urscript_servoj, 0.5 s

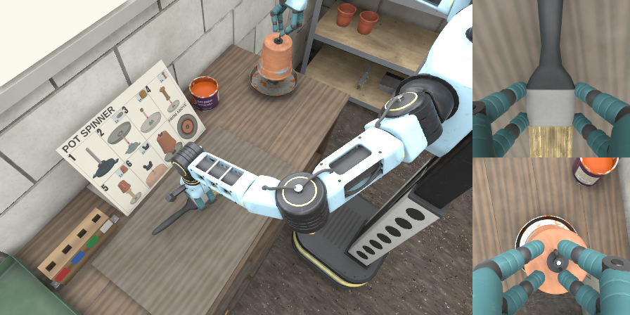R joints 81 25 -70 75 86 -85 49, 576 -51 271, 10 33 -94, 99 -4 10, 12, tips 18 -14 131, 19 14 130, -19 15 130, -19 -15 130. L joints 44 77 -62 77 -95 72 -11, 429 537 77, 0 0 -100, 99 -15 0, 44, tips 19 29 130, 19 -31 131, -19 -31 131, -19 30 131. Torso joints 800. Base. Camera 83 757 935, 35 -40 -85, -76 -65 -1
servoj([1.4114, 0.4307, -1.2243, 1.3126, 1.4983, -1.4758, 0.8595]) # right
rq_move(227) # right
set_thumb([0.018, -0.014, 0.131]) # right
set_index([0.019, 0.014, 0.130]) # right
set_middle([-0.019, 0.015, 0.130]) # right
set_ring([-0.019, -0.015, 0.130]) # right
servoj([0.7712, 1.3493, -1.0737, 1.3410, -1.6638, 1.2487, -0.1863]) # left
rq_move(154) # left
set_thumb([0.019, 0.029, 0.130]) # left
set_index([0.019, -0.031, 0.131]) # left
set_middle([-0.019, -0.031, 0.131]) # left
set_ring([-0.019, 0.030, 0.131]) # left
set_torso([0.800])
set_base([0.000, 0.000, 0.0000])

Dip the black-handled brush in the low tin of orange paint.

servoj([1.5431, 0.1535, -1.3564, 0.9081, 1.4330, -1.6999, 0.5666]) # right
rq_move(218) # right
set_thumb([0.018, -0.016, 0.132]) # right
set_index([0.019, 0.016, 0.131]) # right
set_middle([-0.019, 0.016, 0.131]) # right
set_ring([-0.019, -0.016, 0.132]) # right
servoj([0.7875, 1.3760, -1.0506, 1.5094, -1.7383, 1.1799, -0.6554]) # left
rq_move(187) # left
set_thumb([0.019, 0.006, 0.123]) # left
set_index([0.019, 0.006, 0.116]) # left
set_middle([-0.019, 0.007, 0.116]) # left
set_ring([-0.019, -0.006, 0.116]) # left
set_base([0.000, 0.000, -0.0002])
